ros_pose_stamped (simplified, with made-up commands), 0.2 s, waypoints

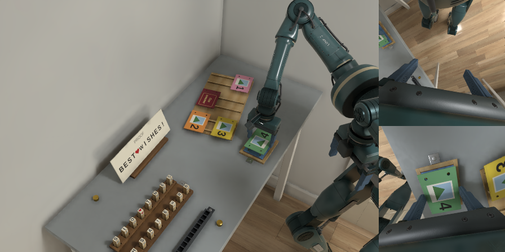R 313 -326 50, 0 0 -100, 61 -79 0, 79. L 283 53 320, 0 0 -100, 0 100 0, 110. Base. Camera 880 534 1155, -22 -66 -72, -95 32 0
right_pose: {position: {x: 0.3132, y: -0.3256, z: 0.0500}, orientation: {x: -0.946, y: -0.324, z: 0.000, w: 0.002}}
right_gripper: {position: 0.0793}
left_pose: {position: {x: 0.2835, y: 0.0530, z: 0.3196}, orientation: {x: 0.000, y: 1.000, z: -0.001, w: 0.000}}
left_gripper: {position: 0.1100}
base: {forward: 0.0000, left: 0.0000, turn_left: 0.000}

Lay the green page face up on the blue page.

right_pose: {position: {x: 0.3131, y: -0.3256, z: 0.0431}, orientation: {x: -0.946, y: -0.324, z: 0.001, w: 0.002}}
right_gripper: {position: 0.0743}
